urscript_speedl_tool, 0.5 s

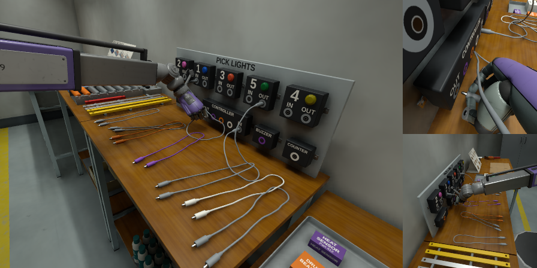R 24 345 829, 33 83 45, 60 19 -78, 0, tips 14 37 105, 19 57 103, 7 32 69, -8 29 62, -17 31 55. Base. Camera 390, 3 46 89, 100 -6 0

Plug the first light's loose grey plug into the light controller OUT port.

speedl(in_tool([0.019, -0.001, 0.009, 0.00, 0.00, 0.00]), a=5)
rq_move(255)
set_thumb([0.000, 0.000, 0.000])
set_index([0.000, 0.000, 0.000])
set_middle([0.000, 0.000, 0.000])
set_ring([0.000, 0.000, 0.000])
set_little([0.000, 0.000, 0.000])
set_base([0.000, 0.000, 0.000])
